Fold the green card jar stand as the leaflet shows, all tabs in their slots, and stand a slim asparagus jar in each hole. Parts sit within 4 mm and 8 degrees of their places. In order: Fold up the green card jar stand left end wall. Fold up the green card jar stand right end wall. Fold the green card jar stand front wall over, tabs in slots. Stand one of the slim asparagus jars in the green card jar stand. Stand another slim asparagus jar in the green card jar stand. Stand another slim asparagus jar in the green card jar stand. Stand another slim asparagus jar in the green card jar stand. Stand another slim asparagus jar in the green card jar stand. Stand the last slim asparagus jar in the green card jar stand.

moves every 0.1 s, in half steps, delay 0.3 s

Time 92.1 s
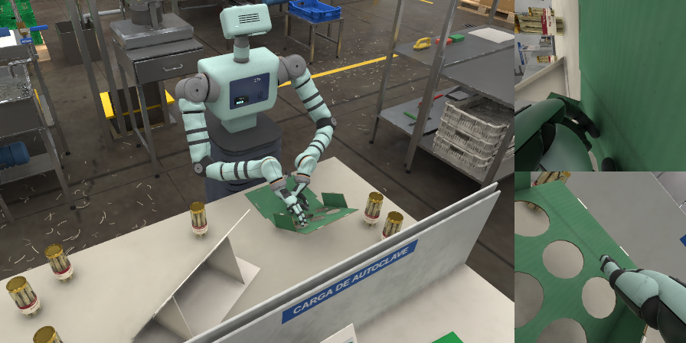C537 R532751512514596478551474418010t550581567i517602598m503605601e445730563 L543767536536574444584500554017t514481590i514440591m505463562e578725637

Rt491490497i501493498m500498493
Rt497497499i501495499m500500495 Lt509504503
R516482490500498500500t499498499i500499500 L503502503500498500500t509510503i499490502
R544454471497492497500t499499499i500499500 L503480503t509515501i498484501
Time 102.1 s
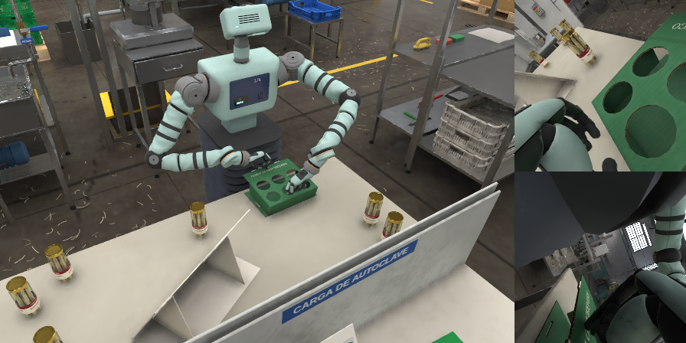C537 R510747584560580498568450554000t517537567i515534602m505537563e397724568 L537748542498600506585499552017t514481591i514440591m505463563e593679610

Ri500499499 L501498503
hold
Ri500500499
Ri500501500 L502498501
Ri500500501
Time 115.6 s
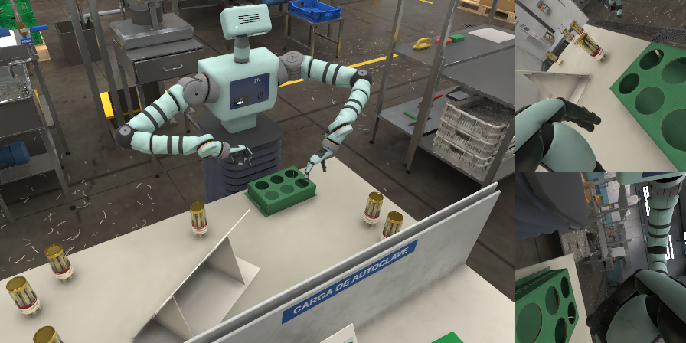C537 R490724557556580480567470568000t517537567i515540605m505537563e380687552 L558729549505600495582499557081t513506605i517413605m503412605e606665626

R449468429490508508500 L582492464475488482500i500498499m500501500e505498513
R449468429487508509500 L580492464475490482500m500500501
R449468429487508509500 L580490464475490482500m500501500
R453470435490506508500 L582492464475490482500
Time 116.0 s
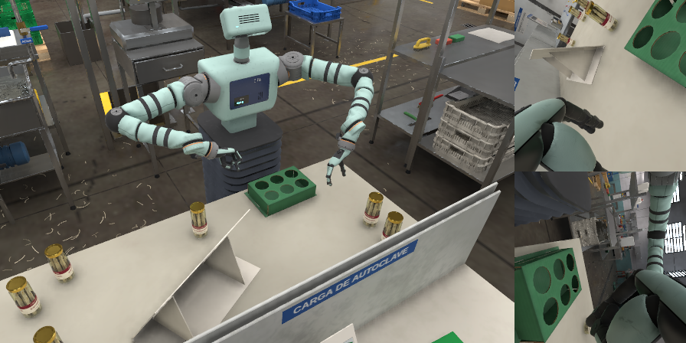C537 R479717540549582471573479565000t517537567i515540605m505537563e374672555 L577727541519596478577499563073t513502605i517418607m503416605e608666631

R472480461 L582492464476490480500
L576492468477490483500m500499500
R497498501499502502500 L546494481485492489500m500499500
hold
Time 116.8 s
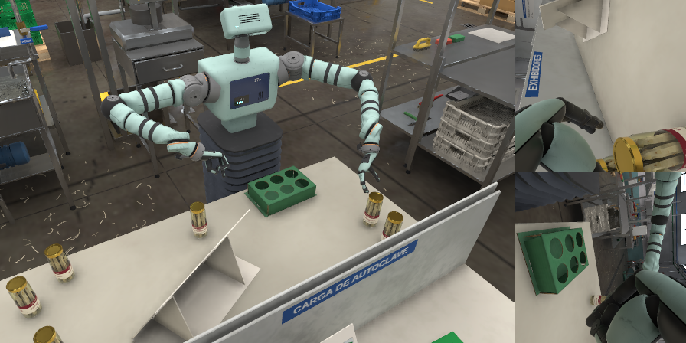C537 R468710524542582462577490563000t517537567i515540605m505537563e371662558 L605725528541581459569501572075t513505605i517419607m503416605e608669632

hold
hold
hold
R498496505 L497496503
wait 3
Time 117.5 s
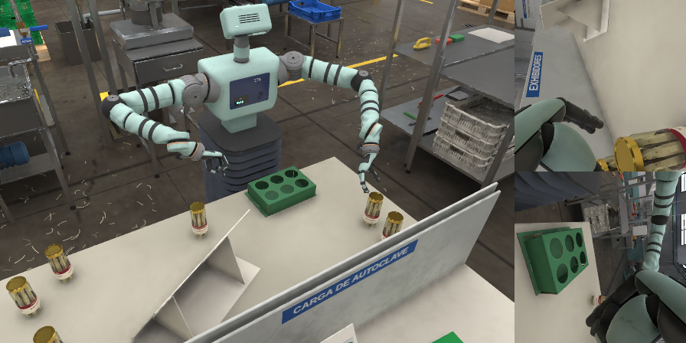C537 R468710524542582462577490563000t517537567i515540605m505537563e371662558 L605725528541581458569502572075t513505605i517419607m503416605e608669632

L503518493t500495500i501498499m500505500
L508540486i501498499
L514542484i501498499
L514536484t500496500i500497499m500505500
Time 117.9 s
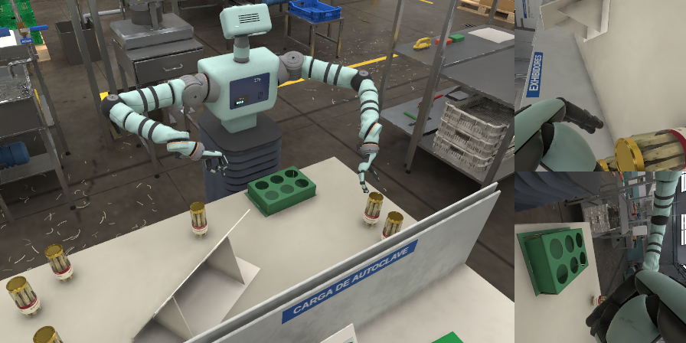C537 R468710524542582462577490563000t517537567i515540605m505537563e371661559 L605725528541581458569502572075t513505605i517419607m503416605e608669632

L513534486t500496500i500497498m500505500
L514530489t500496500i500495498m500505500
L510516493t500496500i500492498m500505500
Lt500496500m500505500
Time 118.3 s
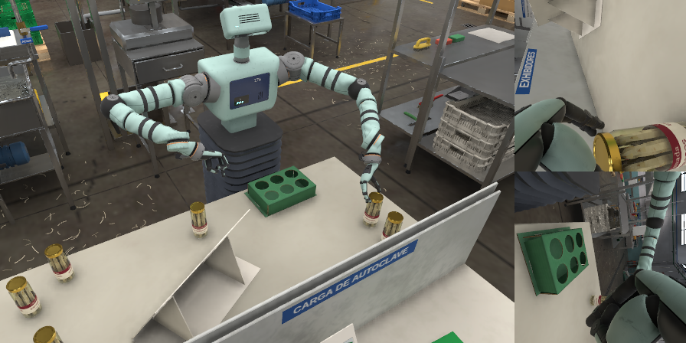C537 R468710524542582462577490563000t517537567i515540605m505537563e371661559 L607735524541581458569502572065t513499605i518421607m503422605e605676628

Lt500496500m500505500
Lt500496500i500497499m500505500
Lt500496500m500500499
Lt500496500m500499500
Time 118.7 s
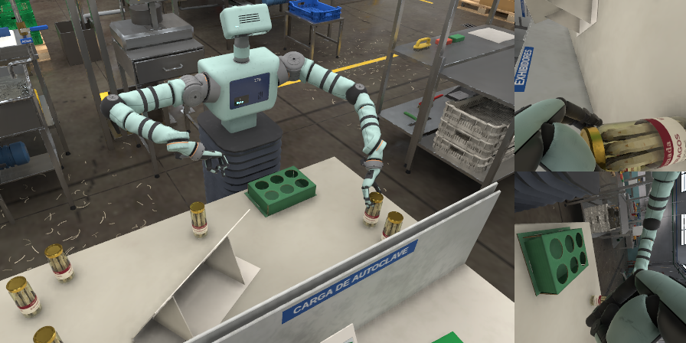C537 R468710524542582462577490563000t517537567i515540605m505537563e371661559 L609738522541581458569502572061t513495605i518415606m503428605e603680626

Li500502501m500502500
Lt500487499i500509502m500508499
Lt501477496i500516503m500512498
Lt501475495i499516502m500512497
Lt501475495i499513501m500515497
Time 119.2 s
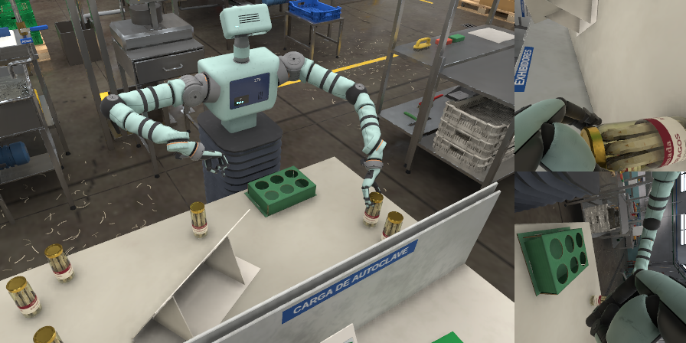C537 R468710524542582462577490563000t517537567i515540605m505537563e371661559 L609738522541581458569502572058t513491605i518414605m503427605e603680626

Li499510500m501517497
hold
L497494501t501475494i500509500
hold
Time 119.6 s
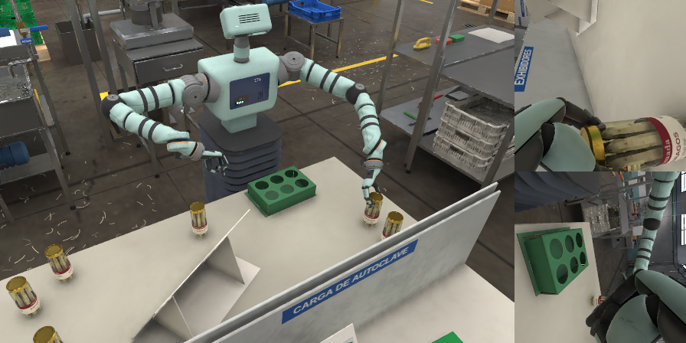C537 R468710524542582462577490563000t517537567i515540605m505537563e371661559 L609738522541581458569502572048t513488605i517426608m503428605e603680626

hold
hold
L487472514499504502500e511480509
L473452525497508501500e521464522
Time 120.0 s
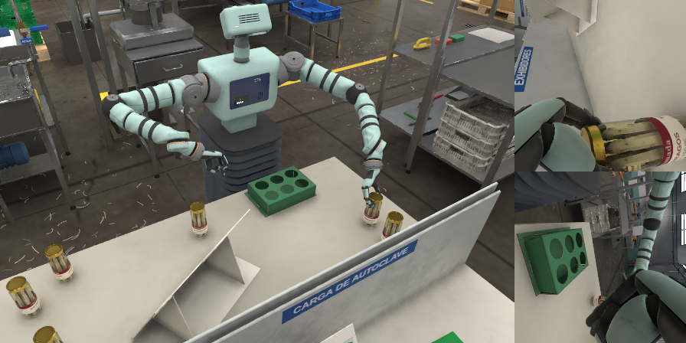C537 R468710524542582462577490563000t517537567i515540605m505537563e371661559 L609738522541581458569501572048t513488605i518427608m503428606e603680625

L457452538497514503500e523468537
L442454551496518505500
L431462561496522505500
L423468564496524505500
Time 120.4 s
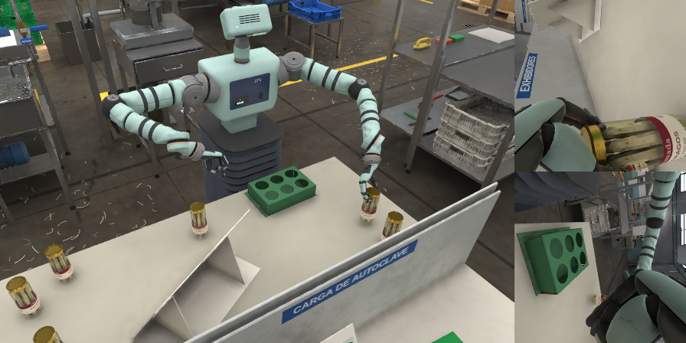C537 R468710524542582462577490563000t517537567i515540605m505537563e371661559 L605733525539581456572503569048t514488605i518426608m503428606e606676628

L420472565495526506500
L422474566495526506500
L422474566496526505500
L420472565496526505500
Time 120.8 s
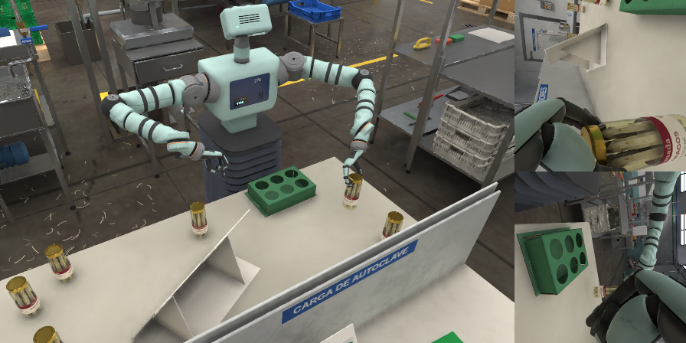C537 R468710524542582462577490563000t517537567i515540605m505537563e371661559 L589726537529580447583507556048t514488605i518426608m504428606e610671639

L421472563495524506500t499476494e505488528
L421472563495524506500e504488526
L423474564496526505500e503494523
L426476563498524505500e501498518
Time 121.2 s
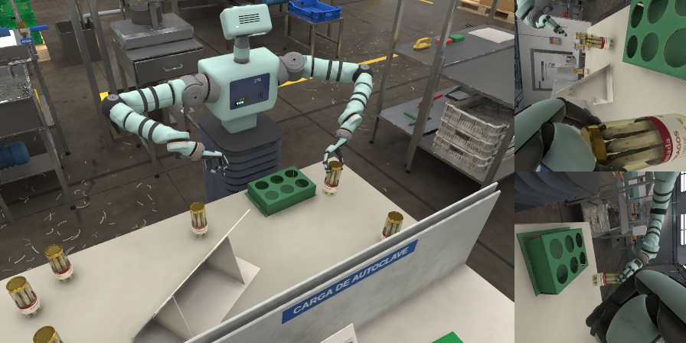C537 R468710524542582462577490563000t517537567i515540605m505537563e371661559 L572721550516578440591512539048t514488605i518426608m504428606e612669649

L434484554498520505500e501502513
L448496542496518505500e499506506
L465510528497512503500
L480518515499506502500
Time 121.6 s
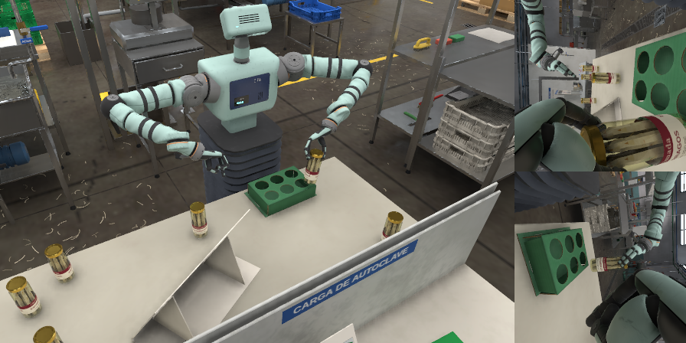C537 R468710524542582462577490563000t517537567i515540605m505537563e371661559 L555716563503577436596515522048t514488605i518427608m504428606e613666655

L490510507
L496502505
Lt498475494
hold
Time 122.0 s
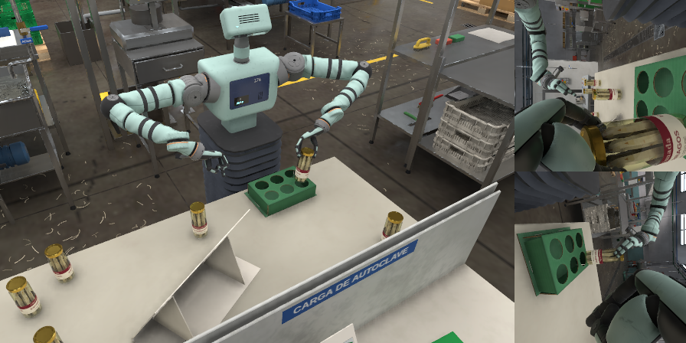C537 R468710524542582462577490563000t517537567i515540605m505537563e371661559 L548719567497576435597517515048t514488605i518427608m504428606e613668655

hold
hold
L501496503
hold
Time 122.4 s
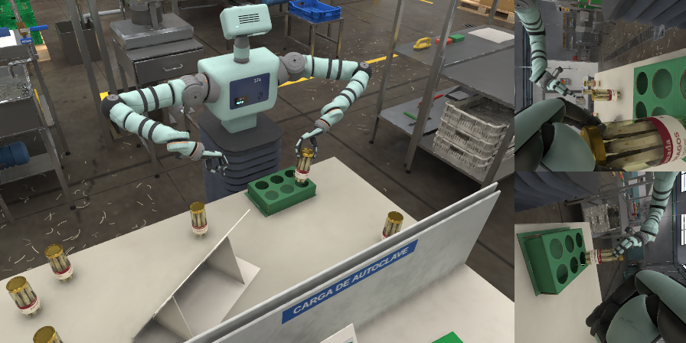C537 R468710524542582462577490563000t517537567i515540605m505537563e371661559 L548719567496576435597517515048t513488605i518427608m504428606e613669655

hold
hold
L498498504
L501502503
L502506501
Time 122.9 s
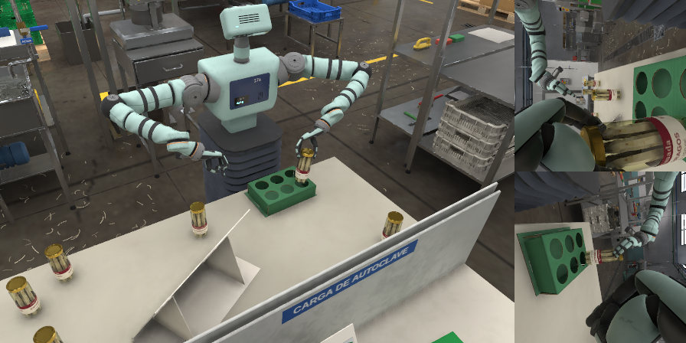C537 R468710524542582462577490563000t517537567i515540605m505537563e371661559 L548720567496576435597517515048t513488604i518427608m504428606e613669655

L502506501
L501506503
L500506504
L502502505
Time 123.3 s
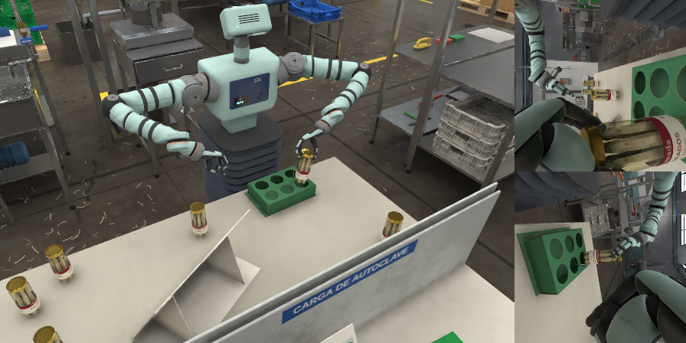C537 R468710524542582462577490563000t517537567i515540605m505537563e371661559 L549721567496576435597517515048t513488604i518427608m504428606e613670655

L506498507
L509496509
L506500507
L500504504
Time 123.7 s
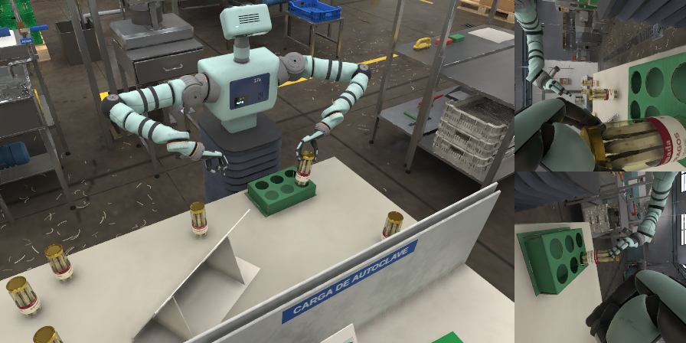C537 R468710524542582462577490563000t517537567i515540605m505537563e371661559 L549723567496576435597517515048t513488604i518427608m504428606e613671656

L497506503
L497506503
L497504501
hold
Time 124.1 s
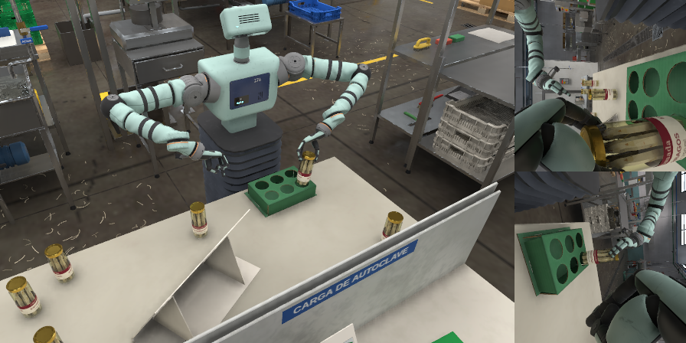C537 R468710524542582462577490563000t517537567i515540605m505537563e371661559 L551724568496576435597518515048t513488604i518427608m504428606e613672657

L498496504
hold
hold
L490510498506500492500
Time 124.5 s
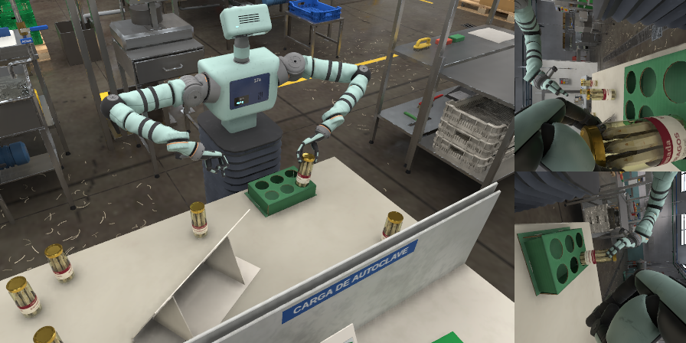C537 R468710524542582462577490563000t517537567i515540605m505537563e371661559 L550726568496576435597517515048t513488604i518427608m504428606e612673657

L480524491511500485500
R499498502 L478530490512500483500
L481530494512500483500
L488524497508500486500
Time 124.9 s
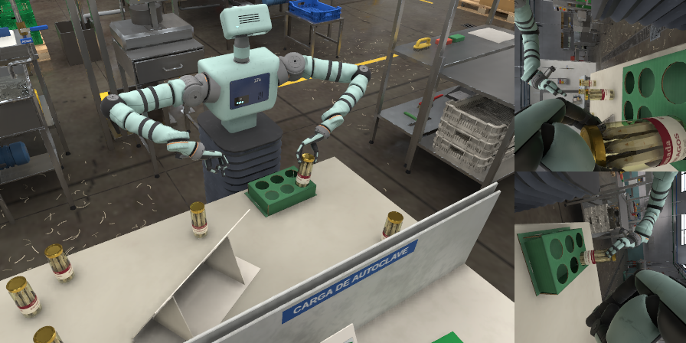C537 R468710524542582462577490563000t517537567i515540605m505537563e371661559 L549727568498577436598515515048t513488604i518427608m504428606e612672654

L495518502503500493500
L498510505502500496500
L498504504
hold
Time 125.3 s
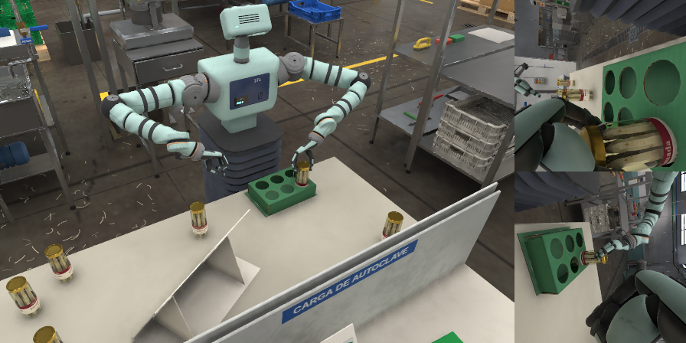C537 R468710524542582462577490563000t517537567i515540605m505537563e371661559 L546735565508582443599502516048t513488604i518427608m504428606e611677646

hold
Lt501476494
hold
L500498504t500481496i500506500m500512497
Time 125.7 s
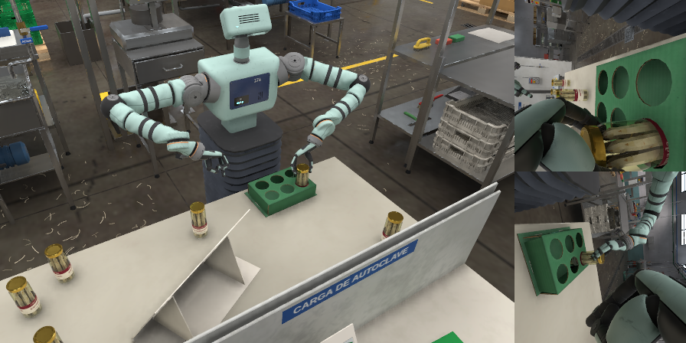C537 R468710524542582462577490563000t517537567i515540605m505537563e371661559 L546737565509582444599500516048t513488604i518427608m504428606e610679645

L500500504t499494499i500502500m500504499
L498502504t499500500i500499500m500499500
L499502502t499501500m500498500
Lt500501500i500498500m500498500
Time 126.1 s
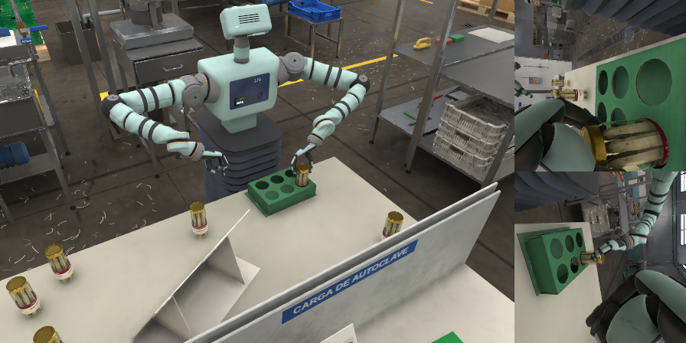C537 R468710524542582462577490563000t517537567i515540605m505537563e371661559 L546738565509582444599500516048t513488604i518427608m503428606e610679645

Lt500501500i500497500m500497500
Lt500505500i500495499m500495500
Lt501511500i500492498m500496500
Lt500509500i500492498
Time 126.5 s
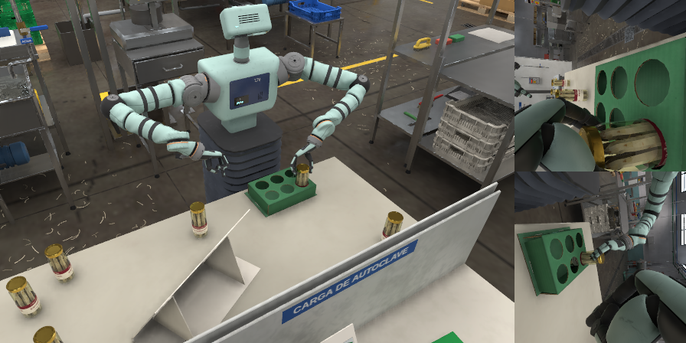C537 R468710524542582462577490563000t517537567i515540605m505537563e371661559 L546738565509582444599500516053t512491604i518425607m503426605e610679645

Lt500505500
Rt500500507i499507502m500500503 Li500498500
Rt499493525i499523504m499504519 Lt500499500i500501500
Rt497473536i501537502m498523537 Li500503500
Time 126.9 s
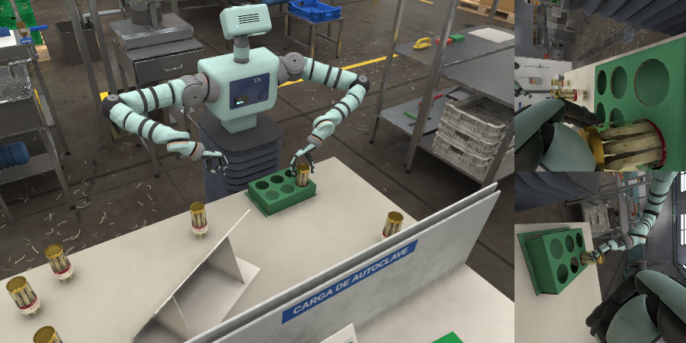C537 R468710524542582462577490563000t517537567i515540605m505537563e371661559 L546738565509582444599500516068t513500605i518416606m503422605e610679645

Rt496457530i502537499m499543538 Li500504500
Rt497460515i501530496m499545525 Li500504500
Rt498473501i502518496m500535508 Li500504500
Rt499488498i502510498m500518501 Li500503500
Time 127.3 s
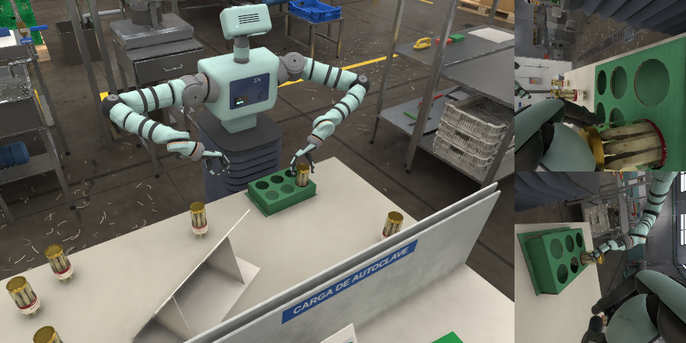C537 R468710524542582462577490563017t516526597i514566608m504545590e371661559 L546738565509582444599500516067t512499604i518417606m503422605e610679645

hold
hold
Ri501501500
R494500499t500502501i500495502m500498500 L498492504
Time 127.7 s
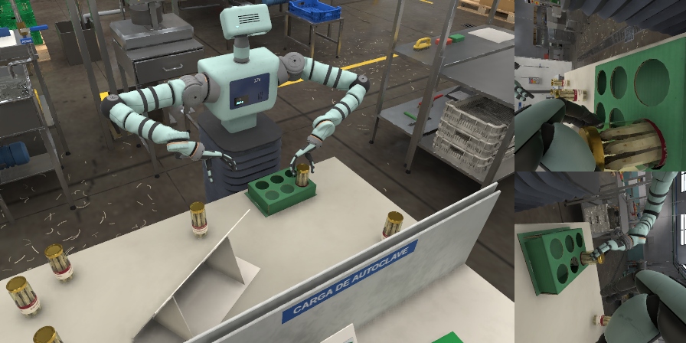C537 R468710524542582462577490563080t513491604i517588604m504588606e371661559 L546738565509582444599500516065t512499604i518422606m503422605e610679645

R465514491500508504500t500505501m500496499 L499470506
R436530482501518507500i500495501m500496500 L502446510
R422536478500522509500t500503501m499500500 L508436510499498502500
R418536476500522509500t500513503i500492502m500497501 L519436511499496502500
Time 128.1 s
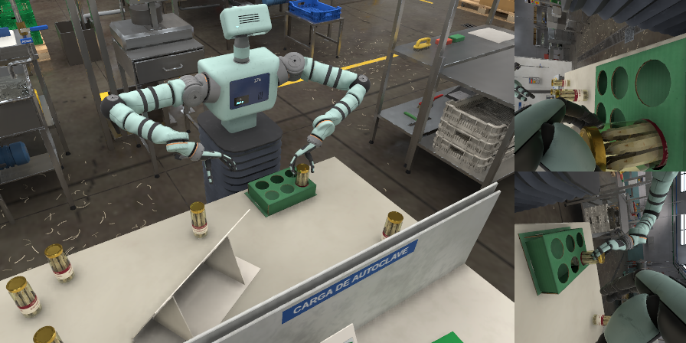C537 R467711523542582461578490562080t513490604i518587605m504588606e371662559 L546737566509582444599500516065t512499604i518422606m503422605e610679645

R419536475500522509500t500500501i500502499m500499500 L539442511501494503500
R426534475500522509500t500510502i500498500m500494500 L557452510500492504500
R456520487499514506500t500494498i500507498m500500499 L572464511498490505500
R486504498t500502500i500503499m500499500 L585474512498490504500
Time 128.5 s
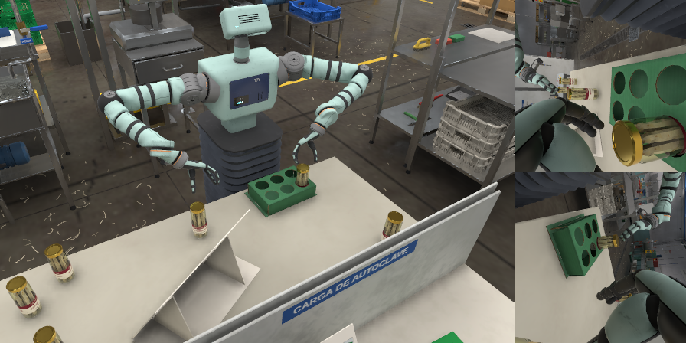C537 R450720517530585456587494549071t512499606i517579607m503585606e365662567 L549724568509582444598501518065t512499604i518422606m503422605e612669649

Rt500510501i500498500m500497500 L591478512500488504500
Rt500496499i500505498m500501500 L592480515500488504500
L590480514498490504500
L588478513498490504500
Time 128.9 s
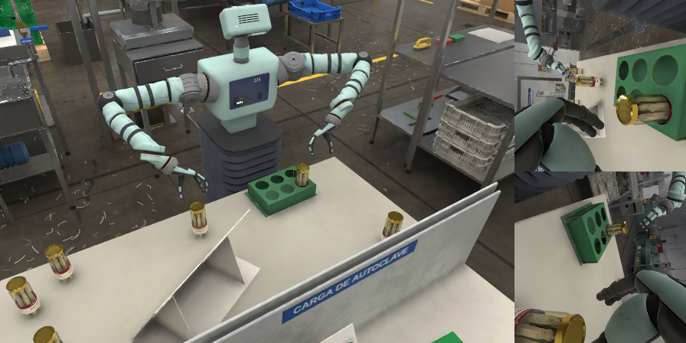C537 R441724514524586454591497542069t513499606i517579607m503583605e363665572 L566717570511582444597504525065t512499604i518422606m503422605e613660661

R499498502 L588478513498488504500
L585478512498490504500
L551486508499494502500e496488514
L515494505
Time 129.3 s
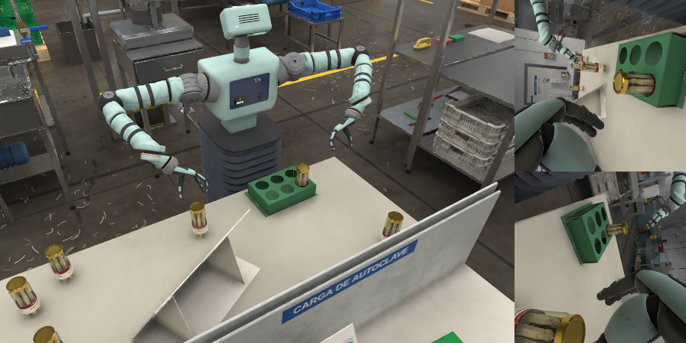C537 R441724514524586454591497542073t512496605i517580607m503584605e363664572 L586712574513582444594508533065t512499604i518422606m503422605e612658672

hold
L497498501
R500500500t500502500m500497500
R506518492t500505500i501502499m500495500
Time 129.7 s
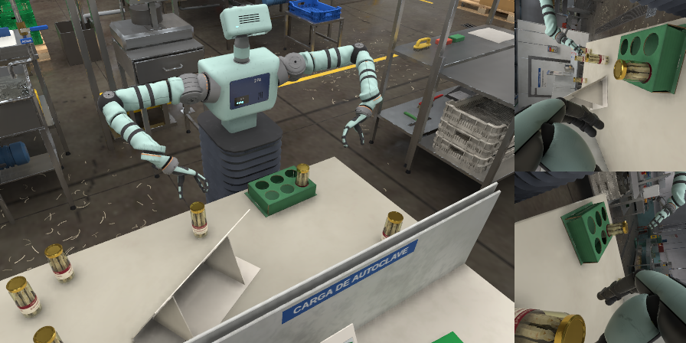C537 R442724514523586454591498542075t512495605i517581607m503584605e363665572 L595710575514582444593509537065t512499604i518422606m503422605e611656676

R510536483i501502499m500495500e514510469
R509540480t500504500m500495500e514518469 Le501502498
R507538479t500504500m500495500e512532477 Le501500498
R507536484t500504500i500503498m500495500e513538480
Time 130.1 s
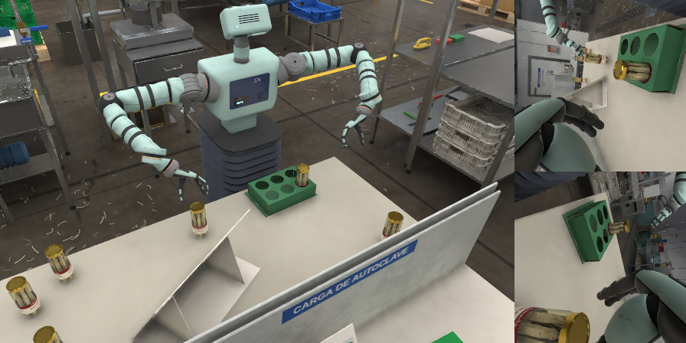C537 R442727513524586454591497542070t513498605i517580607m503581605e363665571 L595710575514582444593509537065t512499604i518422606m503422605e611656676

R508534488t500504500i500508498m500495500e511538485
R505518494t500504500m500495500e506522492
R501502498t500504500m500495500e501504498
Rt500504500m500495500e500500500
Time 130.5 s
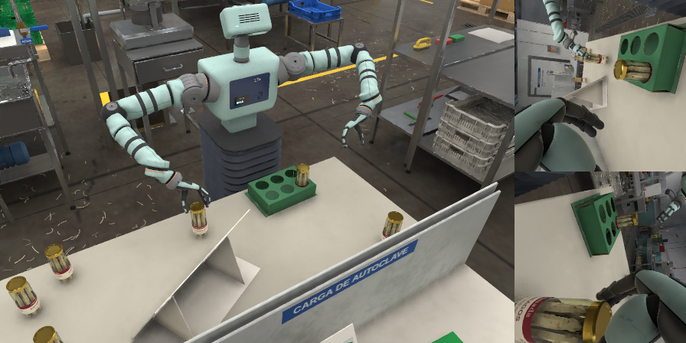C537 R445736508524586454591497542062t513503605i518579607m503575605e367671565 L595710575514582444593509537065t512499604i518422606m503422605e611655676

Rt500504500m500495500
Rt500504500m500501500
Ri500497501m500499500
Rt501514499i499490503m500495499
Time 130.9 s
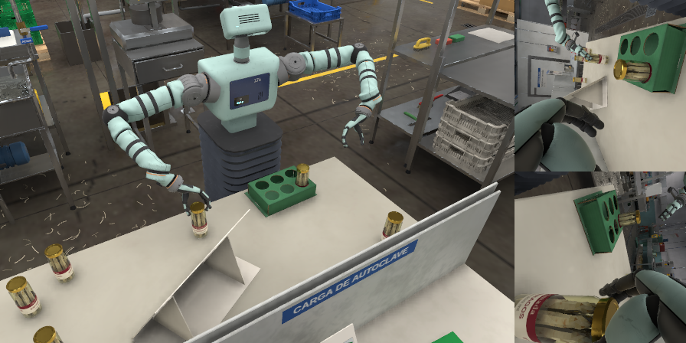C537 R445738507523586454591498542059t513507605i518587605m503570605e367674564 L595710575514582444593509537065t512499604i518422606m503422605e611656676

Rt502524496i499483503m500490498
Rt502526495i499483503m500489498
Rt501525495i500486501m501486497
R503492503i500489500m501483497
R512474512500494500500
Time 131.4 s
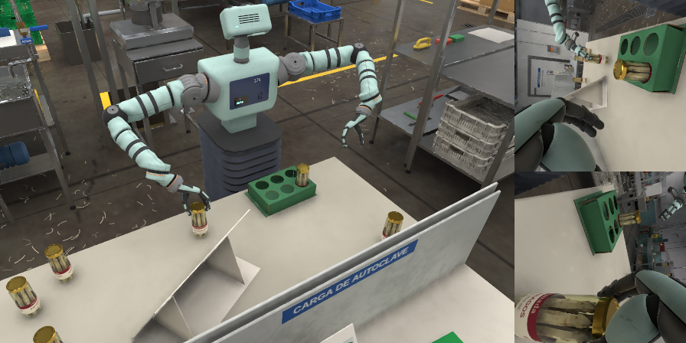C537 R445738507523586454591498542051t513511605i517579607m503571605e367674564 L595710575514582444593509537065t512499604i518422606m503422605e611656676

R525452522501488498500t501525494i500492500
R543448537500482496500
R557452550501476494500
R567458556501472492500
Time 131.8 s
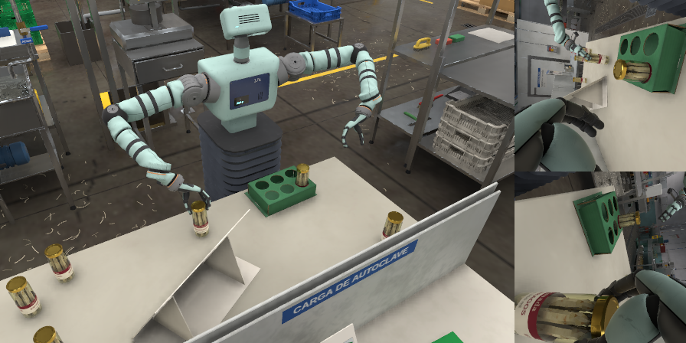C537 R446736508524586455590498544047t514512605i518573608m503570606e367673564 L595710575514582444593509537065t512499604i518422606m503422605e611656676

R574464560501468492500
R578468561501466492500t498524494
R578466561501466492500e531528461
R578464561501466492500e537532457
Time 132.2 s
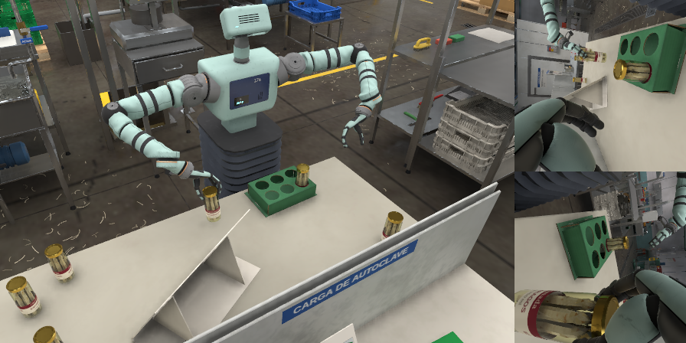C537 R458727518535585460581494558047t515512605i518574608m503571606e369671561 L595710575514582444593509537065t512499604i518422606m503422605e611656676

R577466563501466492500e542538455
R579470564501470492500e549542454
R579474564501474492500e559542452
R581478565501478494500e563540452
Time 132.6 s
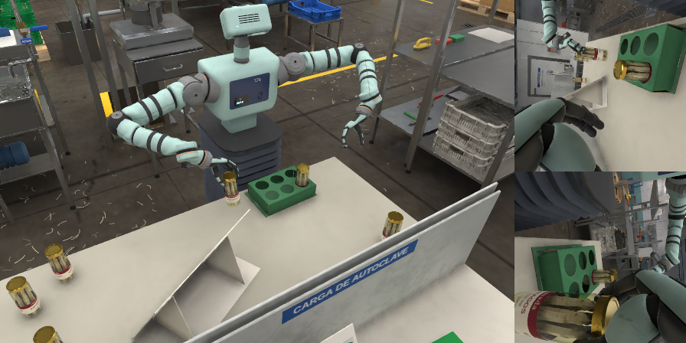C537 R475720532547583471564490577047t514512605i518573608m503571606e375677554 L595710575514582444593509537065t512499604i518422606m503422605e611656676

R581484565501484494500e571540455
R582486566502488495500
R582490567502490496500
R582492567499490497500
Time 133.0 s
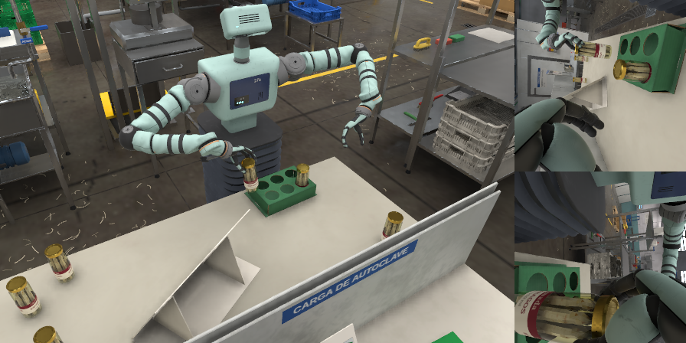C537 R493716547556581482546487588047t514512604i518573608m504571606e388685544 L595710575514582445593509537065t512499604i518422606m503422605e611656676

R582490567500492496500t497524494
R580490567502492496500
R576494565502492496500
R565498556501492498500
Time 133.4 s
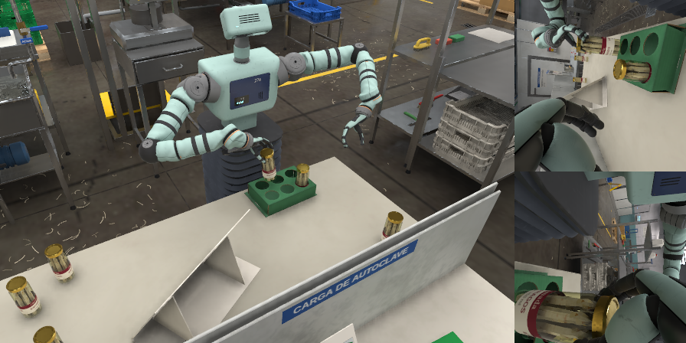C537 R511715561558580487539486591047t514512604i518573608m504571606e407693535 L595710575514582444593509537065t512499604i518422606m503422605e610656676

R550506545501494498500
R531516529
R514520517499498497500
R505512509
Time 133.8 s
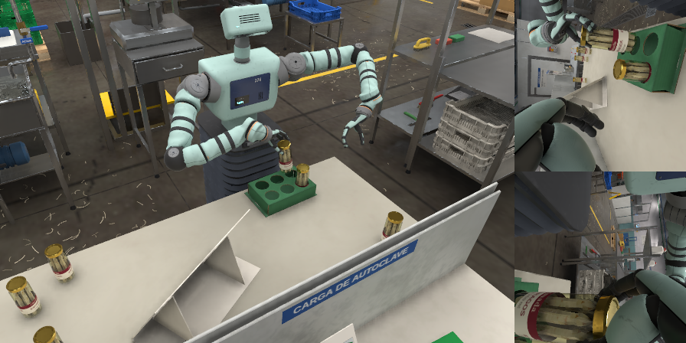C537 R527715575560580491533485593047t512512604i518573608m504571606e429698532 L595710575514582444593509537065t512499604i518422606m503422605e610655676

R498502504t500524495i499492500m501484496
hold
hold
hold
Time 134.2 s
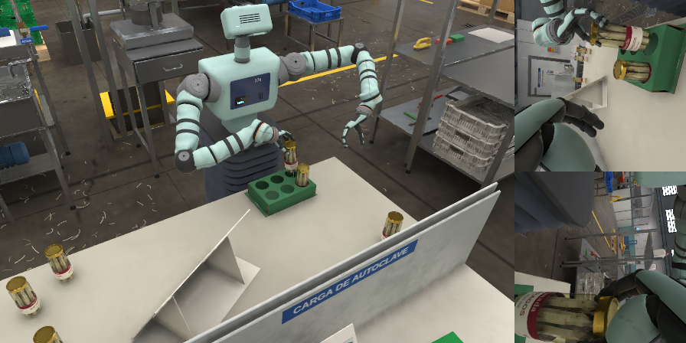C537 R532719579561579492531485594047t512512604i518573608m504571606e434702534 L595710575514582444593509537065t512499604i518422606m503422605e610655676

R497494501501500498500
R498496499
R499500497t501525494m500484496
R502502496
